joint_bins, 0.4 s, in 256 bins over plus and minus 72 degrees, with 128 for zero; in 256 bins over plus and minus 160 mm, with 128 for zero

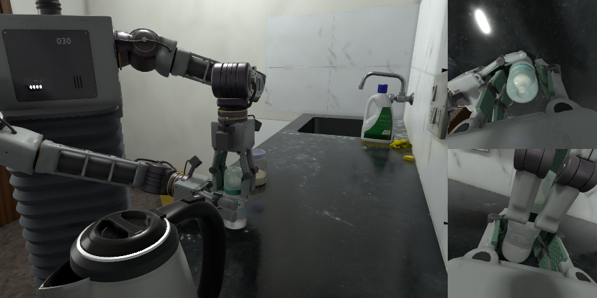R joints 61 -16 -112 68 -33 -48 -67, 489 405 54, 69 72 -12, 72 -69 -1, 52. L joints 27 69 -28 112 72 -97 -17, 489 402 105, 0 0 -100, 74 67 0, 59. Torso joints 360. Camera 1088 192 377, -91 29 -29, 31 95 -3

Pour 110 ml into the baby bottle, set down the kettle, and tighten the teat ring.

128 128 128 128 128 128 128 96 128 127 129 127 127 126 145 42 128
